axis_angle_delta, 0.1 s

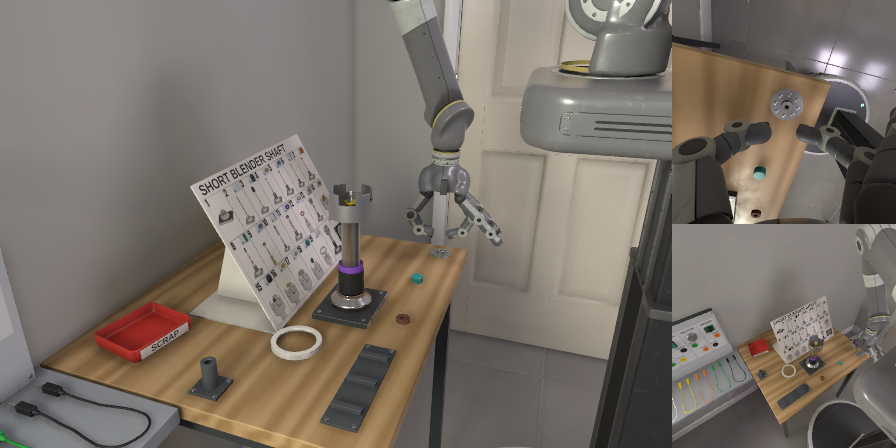R 324 -259 830, 0 1 -100, -99 -16 -1, 28, tips 0 -27 157, 30 125 157, 0 24 160, -30 124 158. Base. Camera 142 885 1326, 33 -86 -38, -94 -35 -1

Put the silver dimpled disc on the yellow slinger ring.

position: -0.4 -1.1 -1.6; rotation: -0.95 -0.29 -0.12 0.4; gripper: 2.7; thumb: 0.0 0.0 0.0; index: 0.0 0.0 0.0; middle: 0.0 0.0 0.0; ring: 0.0 0.1 -0.1
base: 0.0 0.0 0.0
